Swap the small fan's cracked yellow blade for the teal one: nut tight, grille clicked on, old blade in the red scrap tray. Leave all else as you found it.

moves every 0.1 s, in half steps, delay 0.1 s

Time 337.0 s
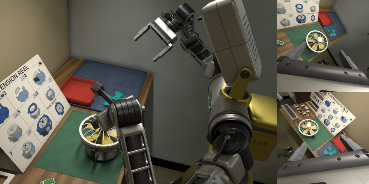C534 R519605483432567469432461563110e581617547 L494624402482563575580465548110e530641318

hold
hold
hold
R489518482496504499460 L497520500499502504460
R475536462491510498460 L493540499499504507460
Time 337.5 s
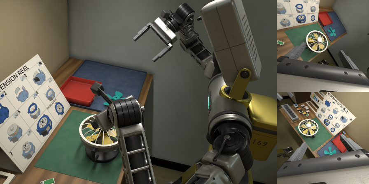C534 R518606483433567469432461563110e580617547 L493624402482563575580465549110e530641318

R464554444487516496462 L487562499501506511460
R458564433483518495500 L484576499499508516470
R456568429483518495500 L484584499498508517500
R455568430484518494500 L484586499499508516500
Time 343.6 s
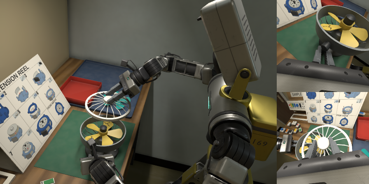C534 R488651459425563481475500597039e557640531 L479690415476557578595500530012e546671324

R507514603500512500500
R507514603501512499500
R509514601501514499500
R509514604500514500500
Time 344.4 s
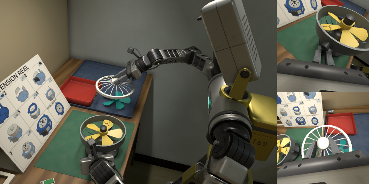C534 R492657505423563497496500600039e591635550 L479690414476557578595500530012e546671324

R509514604500514500500
R507514603500514500500
R510516603500512500500
R510514603500512500500
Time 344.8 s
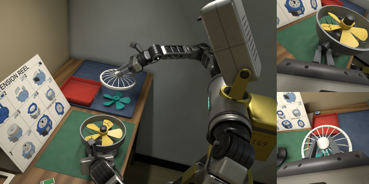C534 R495660528423564504506500600039e604631552 L479690414476557578595500530012e546671324

R509514604501514499500
R507516603501514499500
R509520601500514500500
R510526600501514501500
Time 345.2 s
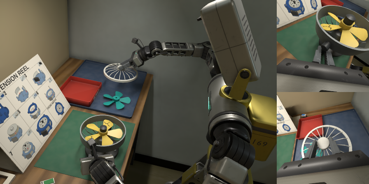C534 R497664552424564512515500599039e610628552 L479690414476557578595500530012e546671324

R510536597501512501500
R508554585500512500500
R505570569500512500500
R504580544500510500500
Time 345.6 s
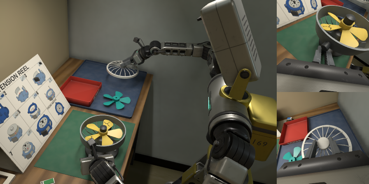C534 R499672573425563519525500597039e611629552 L479690414476557578595500530012e546671324

R504580520500506500500
R500560506
R500540500
R500522500
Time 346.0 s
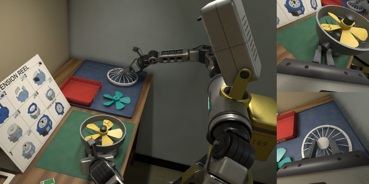C534 R500688579426563523529500596039e608633551 L479690414476557578595500530012e546671324

R499512499
hold
hold
hold
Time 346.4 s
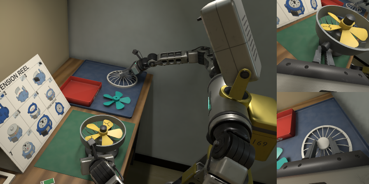C534 R500691579426563523529500596039e607635551 L479690414476557578595500530012e546671324

hold
hold
R501502501
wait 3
R500502500501500499523
hold
hold
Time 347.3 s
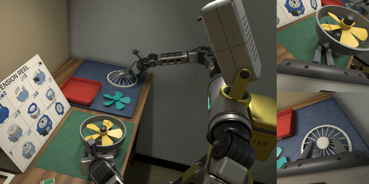C534 R500692579426563523529500596062e608635551 L479690414476557578595500530012e546671324

hold
R500486500
R500462500
R498436487496506499500
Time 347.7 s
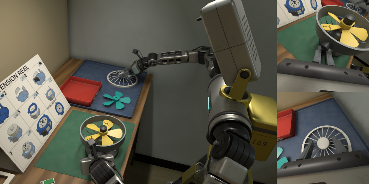C534 R501690579426564523530500596062e608634551 L479690414476557578595500530012e546671324

R495418469491514495500
R495424445488520492500e495478503
R491446420484526491500
R490466406484528491500
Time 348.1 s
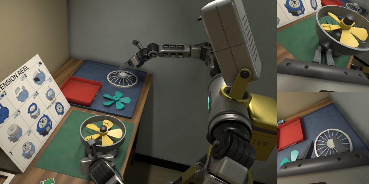C534 R500675572431567526538504592062e609630552 L479690414476557578595500530012e546671324

R491480399484528491500
R493486397484528491500
R490488397482528490500
R490490397482526490500
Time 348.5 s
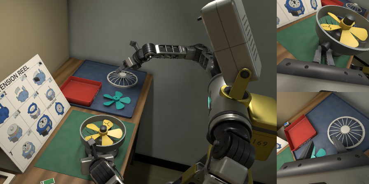C534 R498669548443576531560513579062e600633551 L479690414476557578595500530012e546671324

R491490396485526490500
R491488396485528490478
R491488396482528490500
R491490399482528490500
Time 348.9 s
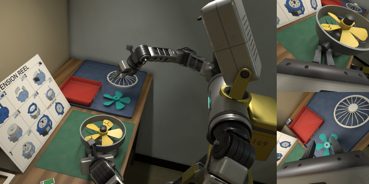C534 R495666524455583532576517563041e581638546 L479690414476557578595500530012e546671324

R491490399482528490500e412500448
R491490396484526491500e418478448 Le502506504
R491488396484526491500e423462448
R491488396484528491500e429452445
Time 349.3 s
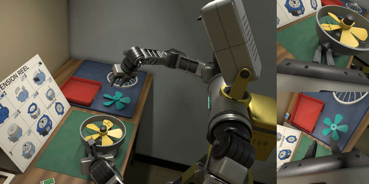C534 R493664501468590529588518544040e561637535 L479690414476557578595500530012e546672325

R491488396484528491500e436444443
R493488397482526490500e444442442
R490488397482526490500e450444436 Le500504500
R490488397484528491500e456444432
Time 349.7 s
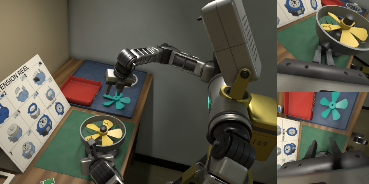C534 R491661478480595523596515522040e547626523 L479690414476557578595500530012e546672325

R491488396484528491500e463448430
R491490396482526490500e466470424
R491492396481526491500
R491502399483528492500
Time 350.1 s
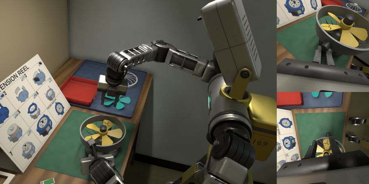C534 R489659455491599513600509499040e537616506 L479690414476557578595500530012e546672325

R492514401484528491500
R494526420485524492500
R494536452487518494500
R496532480491512495500
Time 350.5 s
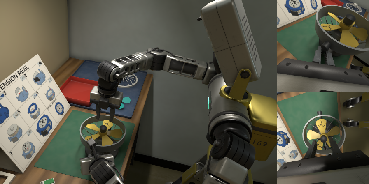C534 R487662436499600503598502479040e533618490 L479690414476557578595500530012e546672325

R500516494496506499500
R500504500
hold
hold
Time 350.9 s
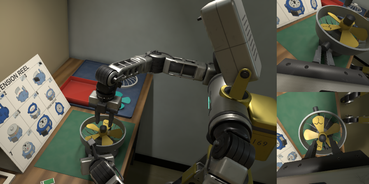C534 R487666435500600500597500475040e532621489 L479690414476557578595500530012e546672325

R497516500500504500497
R497532500500508500500
R497532500500512500500
R500522500500516500500
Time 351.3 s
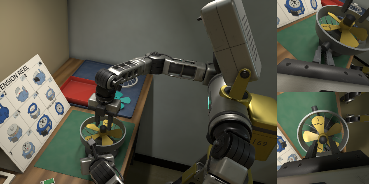C534 R486670435500600500596500471037e532623489 L479690414476557578595500530012e546672325

R500514500500514500500
R499510499500510500500
R499506499500506500500
hold
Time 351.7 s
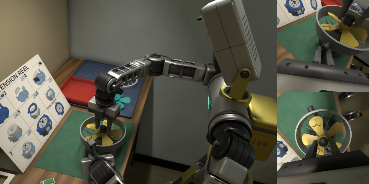C534 R486673435500600500592500462037e532624490 L479690414476557578595500530012e546672325

hold
R500500500500500500463
hold
hold
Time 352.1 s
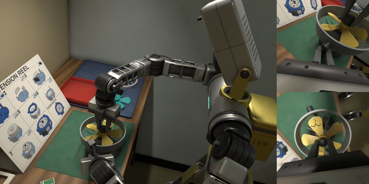C534 R487673435500600500592500462027e532625490 L479690414476557578595500530012e546672325

hold
R497500500500492500500
R497500500500454500500
R497500500500412500500
R499500501500394500500
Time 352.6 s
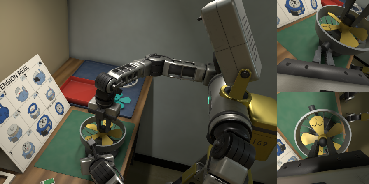C534 R486673435500600500597499475026e532625489 L479690414475557578595500530012e546672325

R499500501500390500500
R499500501500390500500
R499500501500390500500
R499500501500390500500
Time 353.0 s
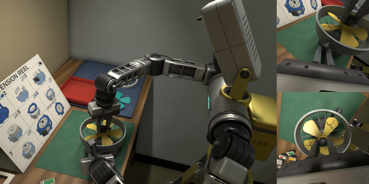C534 R486673435500600500584500554026e532624489 L479690414475557578595500530012e546672325

R499500501500390500500
R499500501500392500500
R499500501500392500500
R499500501499390499500
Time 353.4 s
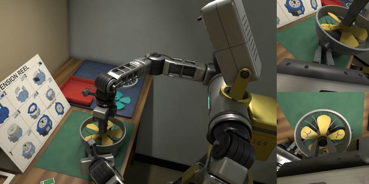C534 R486673435500600501517499599026e532623489 L479690414475557578595500530012e546672325

R499500501499390499500
R499500501499392499500
R499500501499392499500
R499500501499392499500
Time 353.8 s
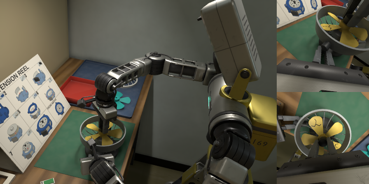C534 R486673435500600501438500578026e532623489 L479690414475557578595500530012e546672325

R499500501499392499500
R499500501499390499500
R499500501499390499500
R499500501500392500500
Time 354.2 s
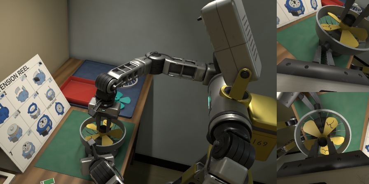C534 R486673434500600500400500507026e532622490 L479690414475557578595500530012e546672325

R499500501501392499500
R499498501501392499500
R499498501501392499500
R499498501501390499500
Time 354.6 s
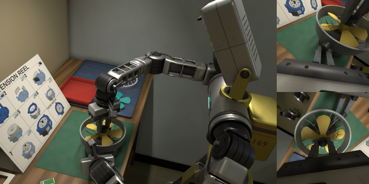C534 R486673434500600500428500431026e532622490 L479690414475557578595500530012e546672325

R499496501500390500500
R499496501500392500500
R499494501501392499500
R499494501500390500500
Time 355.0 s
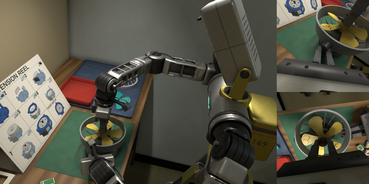C534 R486673435500600500492500400026e532622490 L479690414475557578595500530012e547672325

R499494501500398500500
R499494501500438500500
R499494501500478500500
hold
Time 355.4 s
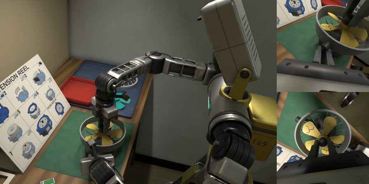C534 R486673435500600500565500424026e532622490 L479690414475557578595500530012e546672325

hold
R499494501500548500510
R499494501501594501500
R500498500500610500500
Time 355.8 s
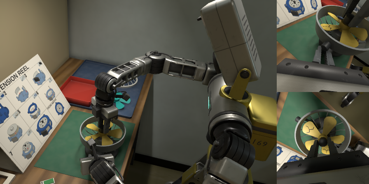C534 R486673435500600500563500422029e532621490 L479690414475557578595500530012e546672325

R500502497500610500500
R499502499500608500500
R500500500500608500500
R500500500500610500500
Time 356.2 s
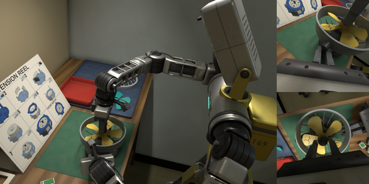C534 R486672435500600500475500403036e532621490 L479690414476557578595500530012e546672325

R500500500500608500500
R500500500500608500500
R500502500500610500500e499510499
R499502499500610500500
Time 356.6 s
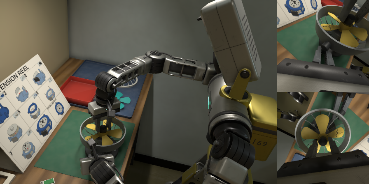C534 R486672435500600500412500453036e532621490 L479690414476557578595500530012e546672325

R500502497500608500500
R501500499500608500500
R500500500500608500500
R500500500500610500500
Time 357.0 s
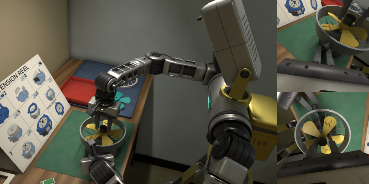C534 R486672435500600500406500534036e532622489 L479690414476557578595500530012e547672325

R499502499500610500500
R499502499500608500500
R500500500500608500500
R500500500500608500500
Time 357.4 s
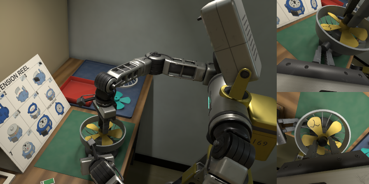C534 R486672435500600500462500592036e532623489 L479690414476557578595500530012e547672325

R500500500500610500500
R500500500501610501500
R500502500501608501500
R499502499500608500500
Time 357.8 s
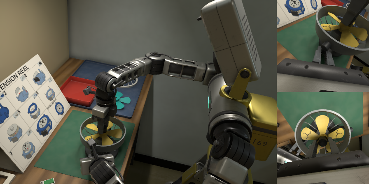C534 R486672435500600500543500590036e532623490 L479690414476557578595500530012e547672325

R499500499500610500500
R500500500500610500500
R500500500500608500500
R500502500500608500500
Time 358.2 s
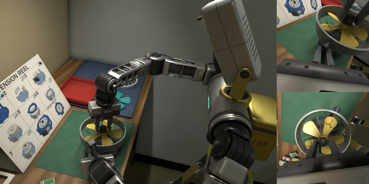C534 R486672435500600500596500529036e532623490 L479690414476557578595500530012e547672325

R499500499500602500500
R499500499499564499500
R500500500
hold
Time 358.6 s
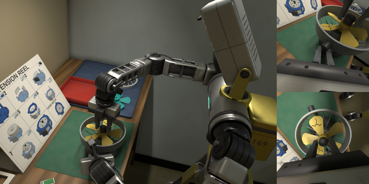C534 R486672435500600500592500461036e532623489 L479690414476557578595500530012e547672325

R500500500500500500463
hold
hold
hold
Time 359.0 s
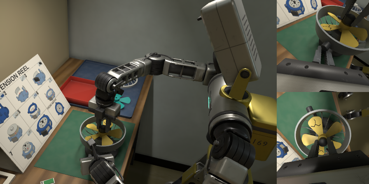C534 R486673435500600500592500460026e532624490 L479690414476557578595500530012e547672325

R497500500501492501500
R497500500500452500500
R497500500500412500500
R497500500500394500500
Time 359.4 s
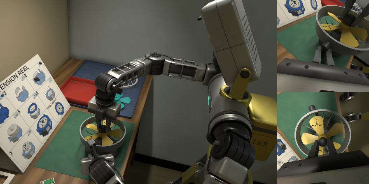C534 R486673435500600500597500475026e532623490 L479690414475557578595500530012e546672325

R497500500500392500500
R500500500500392500500
R500500500500390500500
R500500500500390500500
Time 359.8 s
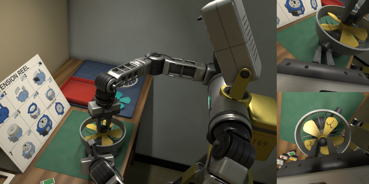C534 R486672435500600500585500553026e532623489 L479690414475557578595500530012e547672325

R500500500500390500500
R500500500500390500500
R500500500500392500500
R500500500500392500500
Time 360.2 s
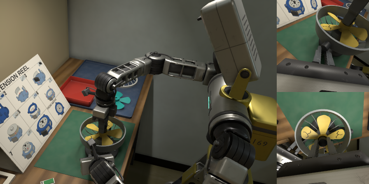C534 R486672435500600500517500599026e532622489 L479690414475557578595500530012e547672325

R499500501500390500500
R499500501500390500500
R499500501500392500500
R499500501500392500500
